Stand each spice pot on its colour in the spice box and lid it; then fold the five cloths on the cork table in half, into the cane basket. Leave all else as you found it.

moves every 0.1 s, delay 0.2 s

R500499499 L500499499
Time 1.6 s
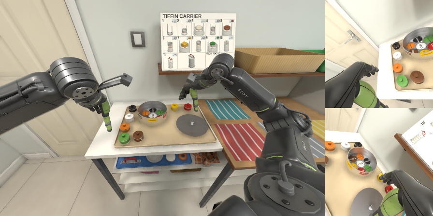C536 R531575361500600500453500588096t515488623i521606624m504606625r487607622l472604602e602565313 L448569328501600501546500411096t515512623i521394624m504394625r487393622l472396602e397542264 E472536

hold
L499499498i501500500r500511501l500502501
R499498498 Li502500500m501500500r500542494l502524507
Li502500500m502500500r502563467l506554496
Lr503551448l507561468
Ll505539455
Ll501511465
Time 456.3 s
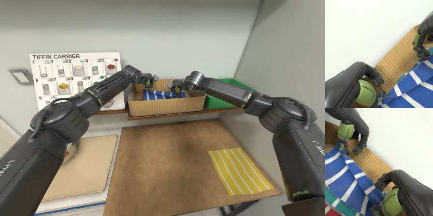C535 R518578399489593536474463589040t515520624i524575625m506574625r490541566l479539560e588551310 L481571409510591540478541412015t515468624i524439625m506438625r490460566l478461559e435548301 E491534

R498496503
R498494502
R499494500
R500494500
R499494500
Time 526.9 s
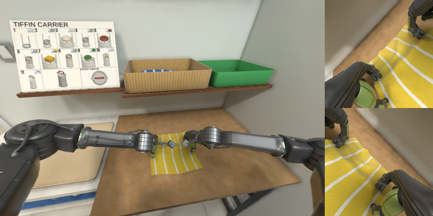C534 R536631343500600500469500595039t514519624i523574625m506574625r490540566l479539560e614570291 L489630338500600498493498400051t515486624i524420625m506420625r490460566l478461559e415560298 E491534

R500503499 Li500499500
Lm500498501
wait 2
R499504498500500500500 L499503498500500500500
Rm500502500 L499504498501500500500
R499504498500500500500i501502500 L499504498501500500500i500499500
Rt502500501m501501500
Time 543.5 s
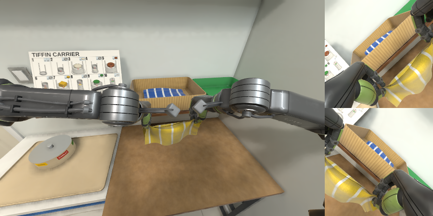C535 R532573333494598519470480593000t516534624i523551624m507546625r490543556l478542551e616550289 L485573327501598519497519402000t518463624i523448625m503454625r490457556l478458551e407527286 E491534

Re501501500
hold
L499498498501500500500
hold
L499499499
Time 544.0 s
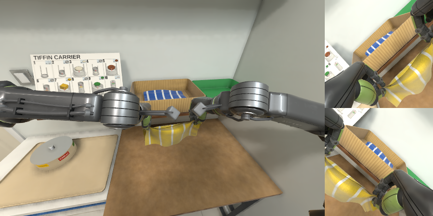C535 R532573333494598519470480593000t516534624i523551624m507546625r490543556l478542551e616549288 L485573327501598520497520402000t518463624i523448625m503454625r490457556l478458551e407528286 E491534

hold
hold
hold
hold
hold
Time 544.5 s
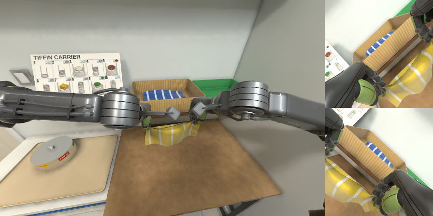C535 R532573333494598519470480593000t516534624i523551624m507546625r490543556l478542551e616549288 L485573327501598520497520402000t518463624i523448625m503454625r490457556l478458551e407528286 E491534

hold
R499491499501500501500 L499491499501500500500
R499483500502499501500 L499484500
R499480499 L499480500502500499500
R499481499502500500500 L499480499503500499500
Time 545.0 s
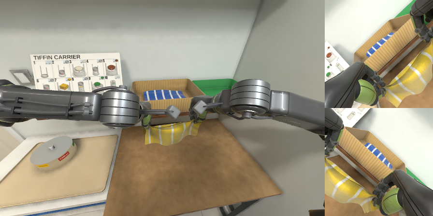C535 R532570333493598521470478593000t516534624i523551624m507546625r490543556l478542551e616548288 L485570327500598520497520402000t518463624i523448625m503454625r490457556l478458551e407526285 E491534

R498480500 L499480499503500500500
R498479500502500501500 L499479500
R499478501502500501500 L499478502502500500500
R500478502502500500500 L499479502503500500500
R500477503503500500500 L500478504503500500500
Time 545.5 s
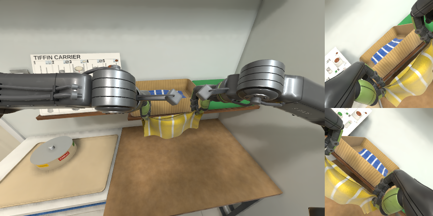C535 R532558335492597524470475592000t516534624i523551624m507546625r490543556l478542551e614545289 L485558328501597525497525403000t518463624i523448625m503454625r490457556l478458551e407522283 E491534

R500477504503500501500 L500477505503500500500e502490495
R500476506503500501500 L500477506503500500500
R501476508503500501500 L500476507503500500500
R501476509503500501500 L500475509503500500500
R501475509503500501500 L501475510504500499500
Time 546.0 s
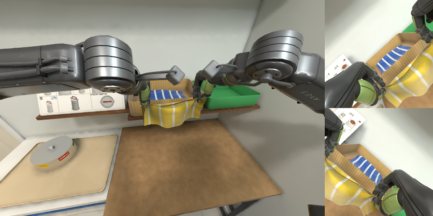C535 R532547338491595528471470591000t516534624i523551624m507546625r490543556l478542551e612541291 L486547332501595530497530405000t518463624i523448625m503454625r490457556l478458551e408518281 E491534

R501474509503500501500 L501475509504500499500
R501474509504500501500 L500475509504500500500
R500476510504500501500 L500475511504500500500
R500478513503500501500 L500478513503500500500e506493499
R499483517 L498484517e506496501
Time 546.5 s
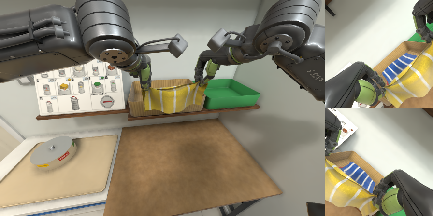C535 R533533345489593534471464589000t516534624i523551624m507546625r490543556l478542551e609537293 L487532339501593537497537407000t518463624i523448625m503454625r490457556l478458551e411514281 E491534

R497488521 L497489521e506501504
R496494524499500499500 L496494524499500499500e507504506
R495498526 L495498526
R495499525499500499500 L495499526499500500500
R496498525499500500500 L495499525498500500500
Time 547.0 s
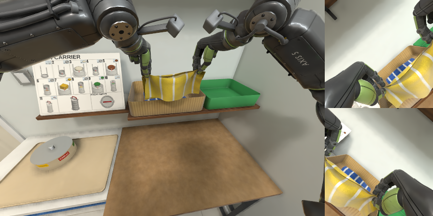C535 R532528357489594534471465589000t516534624i523551624m507546625r490543556l478542551e603535297 L486528351502593536497536407000t518463624i523448625m503454625r490457556l478458551e415514282 E491534

R496498524499500500500 L496499523
R496499523499500499500 L495499522499500500500
R496501520499500499500 L496500521499500500500
R496503518 L496503518499500500500
R496506514499500500500 L497507514499500500500
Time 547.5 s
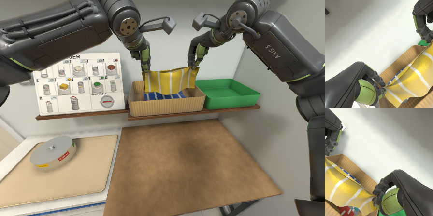C535 R530529371490595530470468590000t516534624i523551624m507546625r490543556l478542551e597534302 L484529364501595532497532405000t518463624i523448625m503454625r490457556l478458551e420517287 E491534

R497509510498501499500 L497510510498500500500
R498513506498501499500 L498513506498500500500e503504504
R498515503498500499500 L499515503498500500500
R499516501498500499500 L499515501498500500500
R499516501498500500500 L498517500498500500500
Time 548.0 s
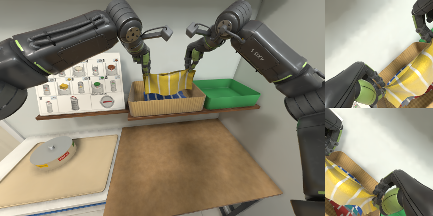C535 R529535376491596527470472591000t516534624i523551624m507546625r490543556l478542551e594536304 L483535370501596528496528404000t518463624i523448625m503454625r490457556l478458551e422520289 E491534

R499516501498500500500 L498517500498500500500
R498515500498500499500 L499515500498500500500
R498509499 L499509500
hold
hold
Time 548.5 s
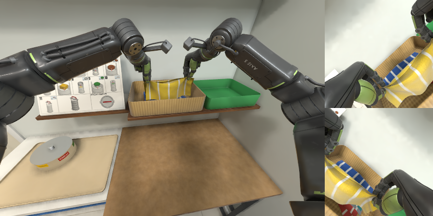C535 R529544377492597523470475592000t516534624i523551624m507546625r490543556l478542551e595540305 L483544371501597525496525403000t518463624i523448625m503454625r490457556l478458551e421524291 E491534

hold
hold
hold
L498498498
L498498497
hold
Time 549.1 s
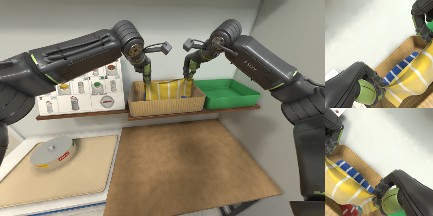C535 R529544377492597524470475592000t516534624i523551624m507546625r490543556l478542551e595540305 L483544371501597525496525403000t518463624i523448625m503454625r490457556l478458551e421524291 E491534

hold
hold
hold
hold
hold
hold
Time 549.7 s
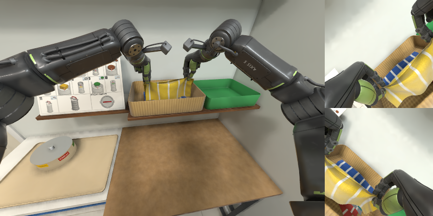C535 R529544377492597524470475592000t516534624i523551624m507546625r490543556l478542551e595540305 L483544371501597525496525403000t518463624i523448625m503454625r490457556l478458551e421524291 E491534

R498502500 L498503500
R498505502 L498506502
R498507504 L498508504
R498508504 L498508504
R498509503e499501501 L497508503
R498508503 L497508503
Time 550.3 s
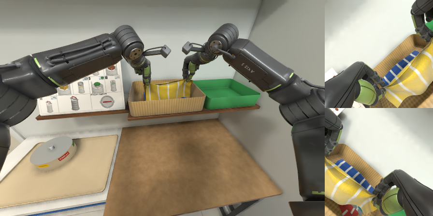C535 R528547379492597523470475592000t516534624i523551624m507546625r490543556l478542551e595541305 L482547373501597525496525403000t518463624i523448625m503454625r490457556l478458551e421526291 E491534

R498507504 L497508504
R497508505 L498508505
R497508507 L498508507
R498508508 L498508508
R498508508 L498509508
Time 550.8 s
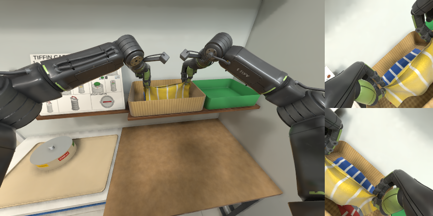C535 R528552383492597523470475592000t516534624i523551624m507546625r490543556l478542551e594543306 L481552376501597525496525403000t518463624i523448625m503454625r490457556l478458551e421529293 E491534

R498508508 L498509508e505505504
R498508509 L498509508e505504503
R498509509 L497508508
R497509509501500500500 L497508509
R497508510 L497508510501500500500
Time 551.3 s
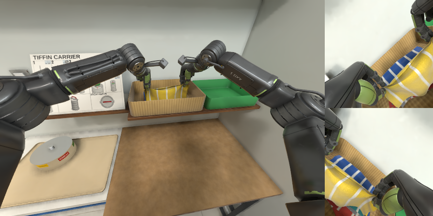C535 R527558388492597523470475592000t516534624i523551624m507546625r490543556l478542551e592545308 L481558382501597525496525403000t518463624i523448625m503454625r490457556l478458551e423532294 E491534

R497508510501500500500 L497509510
R498508510 L497509510501500500500
R498508509501500500500 L498508509
R498507509 L498508509501500500500
R498506509501500500500 L497507509
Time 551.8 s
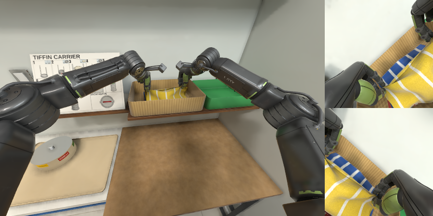C535 R526563395492597524470474592000t516534624i523551624m507546625r490543556l478542551e589547309 L480563388501597526496526403000t518463624i523448625m503454625r490457556l478458551e425536296 E491534

R498506509501500500500 L497506509501500500500
R497506509 L497506508502500500500
R497506508501500500500 L497506508
R498505508502500500500 L498505507
R499504507 L498504507
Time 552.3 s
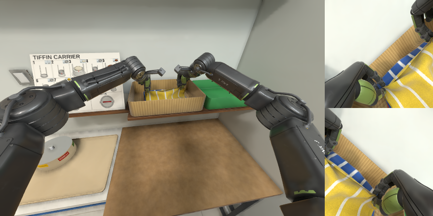C535 R525567400492596526470473592000t516534624i523551624m507546625r490543556l478542551e586549311 L479567394501596528496528404000t518463624i523448625m503454625r490457556l478458551e428539298 E491534

R498504506501500501500 L498504507501500500500
R498504507 L498504506502500500500
R498503507501500500500 L498503506
R498502506502500500500 L497502506
L498501503501500499500
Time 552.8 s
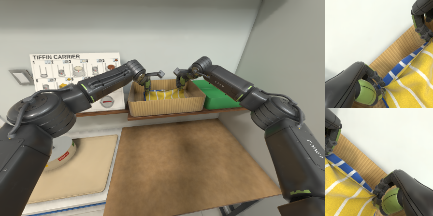C535 R524570405491596527470471591000t516534624i523551624m507546625r490543556l478542551e583551312 L478570399501596529496529404000t518463624i523448625m503454625r490457556l478458551e431542299 E491534

R499499500
hold
hold
L499499498
R499499499t500513496i500497498m499498497r500499502l500499501 L499500499t499489496i499505497m503503497r500501502l500500501
R499499500t500504499i500505500m500508499r500499504l501499503 L499500500t498498499i500496499m503493500r500501504l501503503
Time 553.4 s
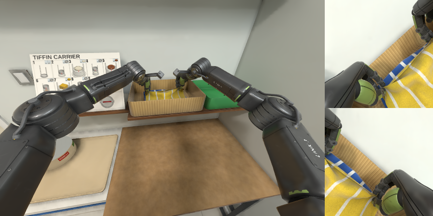C535 R524570407491595528470470591000t516534624i523551624m507546625r490543556l478542551e583551313 L478570400502595530496530405000t518463624i523448625m503454625r490457556l478458551e432542299 E491534

R499499500t499499501i501509501m500514500r500497507l501498507 L499499500t497503501i500492500m503488501r500503507l501502507
R499499500t499492501i500514501m500518501r500498508l501499505 L499499500t496510501i500487500m501482500r500502508
R498499500t499493501i500509501m500512501 L499499500t497509501i500492500m501487500r500501505l500500504
R498498500t499492500i500508500m500509500r500500502l500500502 L499498500t499509500i500492500m500489500l500500502
R499497500r500500501 L499497499m500495500r500500501
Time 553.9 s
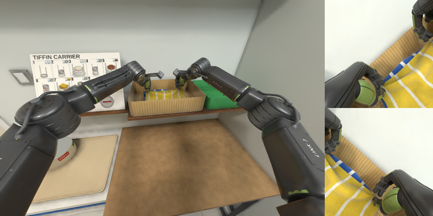C535 R524571408491595528470470591016t515531624i524562625m507562625r490540564l479540557e582551313 L478571401501595530497530405015t515468624i523438625m506439625r490460564l479461558e433543300 E491534

R499496500t500497500m500503500r500500501l500500502 L499496499l500500501
R499494499 L499494499
R499491499 L499491499i500499500
R499488499 L499488499
R499485498 L498486498
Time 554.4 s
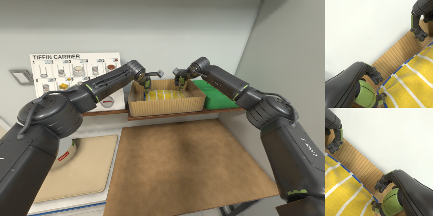C535 R524569408491595528470470591028t515525624i524568625m507568625r490540566l478540559e581550313 L478569402502595530496530405027t515474624i523432625m506432625r490460566l479461559e434542300 E491534

R499483496 L499484496
R499481493 L499481493e503489498
R500479490 L500479489
R501478485 L500478484
R501478480 L501479480
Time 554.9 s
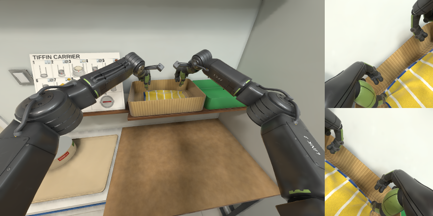C535 R524561407491595528470470591028t515525624i524568625m507568625r490540566l478540559e580546313 L478561401501595530496530405028t515474624i523432625m506432625r490460566l479461559e435537298 E491534

R502481478 L502480478
R502484478 L502484478
R501489481 L501488482
R501492486 L500493487
L500496492
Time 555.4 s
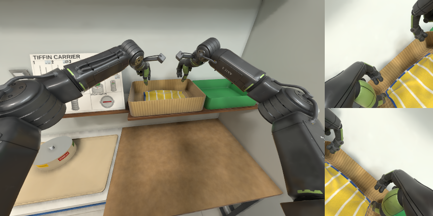C535 R526551397491595529470470591028t515525624i524568625m507568625r490540566l478540559e587542310 L479551391501595530496530405028t515474624i523432625m506432625r490460566l479461559e428531296 E491534

R499498497
hold
hold
R501497490t500497500i500503500m500503500 L499497489t500503500i500497500m500497500
R502495481t500494500i500506500m500506500 L500495479t500506500i500495500m500494500
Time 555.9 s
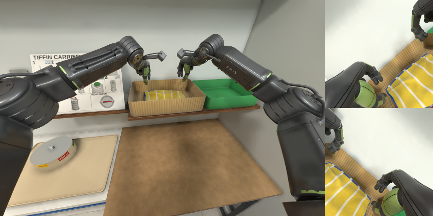C535 R526550395491595528470470591028t515525624i524568625m507568625r490540566l478540559e588542309 L480550388501595530496530405028t515474624i523432625m506432625r490460566l479461559e427531295 E491534

R503493476 L500493475i500495500e487492493
R504493475t500495500i500505500m500505500 L499494475t500506500i500495500m500495500
R504494475t500496500i500504500m500504500 L498494474t500505500i500495500m500496500
R504495475499500500500t500494500i500505500m500505500 L499495473t501506500i500495500m500495500
R504495473t500494500i500506500m500505500 L498495471t501506500i500494500m500494500
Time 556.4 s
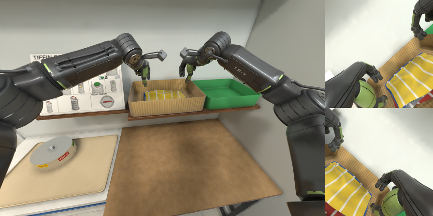C535 R528548385491595529470470591041t515519624i524575625m507575625r490540566l478540559e595542305 L480548378501595530496530405041t514481624i523425625m506425625r490460566l479461559e419527291 E491534

R505495470t500495500m500505500 L497496470500499500500t500505500i500495500m500495500
R505497468500501500500t500493500i500507500m500507500 L497498467t500507500i500493500m500493500e487492490
R506499466i500505500m500505500 L496499465499499500500t500505500m500495500
R506500466499501500500t501491500i500509500m500508500 L495499464499499500500t500508500i500492500m500492500
R506500466499501500500t501496500i500504500m500504500 L495500465499499500500t500505500i500496500m500496500
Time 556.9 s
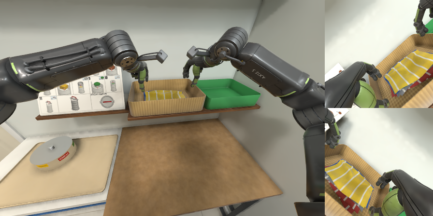C535 R532547368491595529471470591060t514510624i524584625m507585625r490540566l478540559e604542299 L479547360501595530498530405061t515491624i524415625m506415625r490460566l479461559e410524286 E491534

R506501467500501500500t500491500i500509500m500509500 L494501466500499500500t500509500i500491500m500491500
R506502468500501500500t500495500i500504500m500505500 L494503467500499500500t500505500i500496500m500496500
R506505470499501500500t500491500i500509500m500509500 L495505468499498500500t500508500i500492500m500492500
R505507472498501499500t500495500i500505500m499505500 L495507471t500505500i500496500e492496492
R505510475498501499500t500493500i500507500m499507500 L496510474498499500500t500507500i500494500m500493500
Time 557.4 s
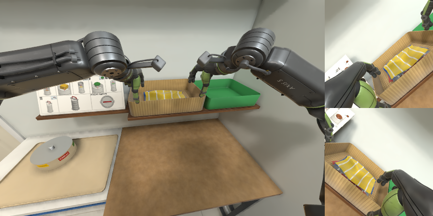C535 R536548352491595529473470591078t515500624i524593625m507594625r490540566l478540559e612543291 L477548344500595530500530405078t515500624i524406625m506406625r490460566l479461559e403523281 E491534

R505512477498501500500t500495500i500504500m500505500 L496512476498499500500i500496500m500495500
R505513479498502500500t500495499i500505500m500506500 L496512478498499500500t500505499i500495499m500495500
R504511480t500495499i500505499m500506500 L496511479498499500500t500504499i500495499m500495500
R504511481499501499500m500504500 L496512480498499500500t500504499m500496500
R504510483 L496510482499499500500m500497500
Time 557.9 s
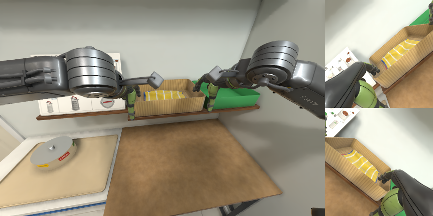C535 R539555340493596527476472593096t515491624i524603625m506603625r490540566l478540559e617546285 L475555331500596528502528404096t515509624i524398625m507397625r490460566l479461559e399523278 E491534

R502505490 L497506488
R500501496499500500500
hold
hold
hold
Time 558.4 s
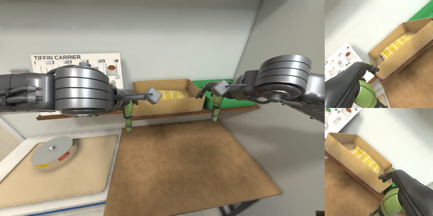C534 R541558334493596526477474594096t515487623i524606624m506606625r490540566l478540559e619547283 L474559325499596527503527404096t515512623i524394624m507394625r490460566l479461559e398524278 E491534

hold
hold
hold
hold
hold
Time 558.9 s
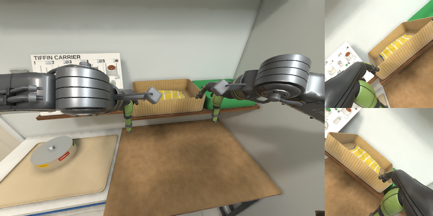C535 R541558334493597525476474594096t515487623i524606624m506606625r490540566l478540559e619547283 L474559325499596526503526404096t515512623i524394624m507394625r490460566l479461559e398524277 E491534

hold
hold
hold
hold
hold
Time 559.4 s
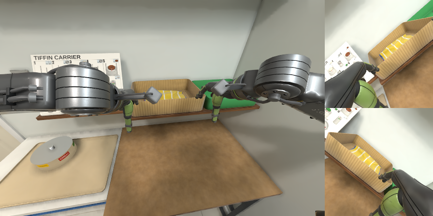C535 R541558334493597525476474594096t515487623i524606624m506606625r490540566l478540559e619547283 L474559325499596526503526404096t515512623i524394624m507394625r490460566l479461559e398524277 E491534

done
